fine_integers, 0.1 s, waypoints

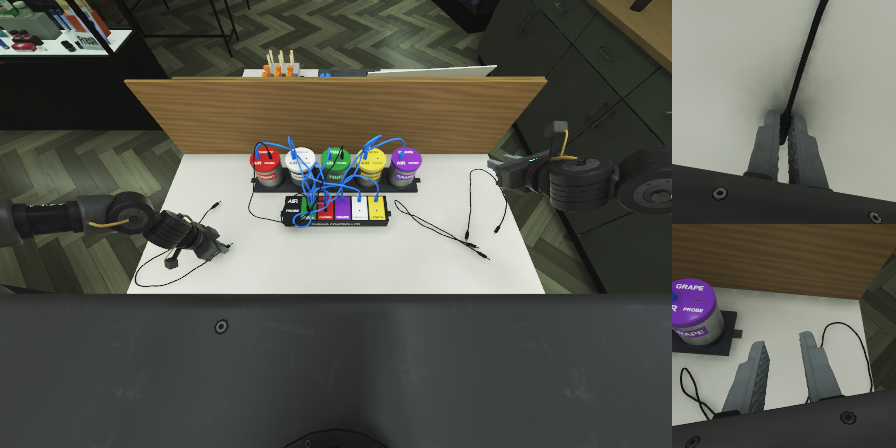R 517 -419 267, 80 0 -60, 19 -95 25, 28. L 377 371 14, 14 -16 -98, 75 66 0, 9. Base. Head 0 63. Camera 113 0 705, 46 0 -89, 0 -100 0
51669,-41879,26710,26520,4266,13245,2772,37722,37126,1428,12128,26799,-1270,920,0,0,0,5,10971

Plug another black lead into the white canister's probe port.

51660,-41894,26713,26521,4266,13246,2772,38267,36466,3785,12129,26802,-1270,0,-3,0,5,-109,10882
